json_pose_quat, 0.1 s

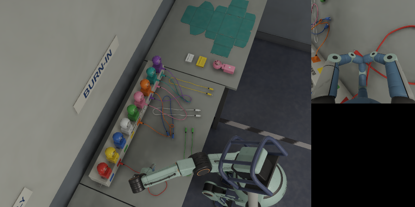R 509 259 42, -6 -60 -80, 8 79 -60, 2, tips 0 -8 130, 8 2 132, -10 3 133. Base. Camera 211 709 1868, 22 -42 -88, -92 -40 -4
{"arm": {"position": [0.509, 0.259, 0.042], "rotation": [0.014, -0.048, -0.947, 0.317], "gripper": 0.002, "thumb": [0.000, -0.008, 0.130], "index": [0.008, 0.002, 0.132], "middle": [-0.010, 0.003, 0.133]}, "base": [0.000, 0.000, 0.000]}

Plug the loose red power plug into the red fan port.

{"arm": {"position": [0.510, 0.260, 0.047], "rotation": [0.007, -0.027, -0.951, 0.308], "gripper": 0.000, "thumb": [0.000, -0.002, 0.126], "index": [-0.004, -0.003, 0.122], "middle": [0.003, -0.002, 0.122]}}
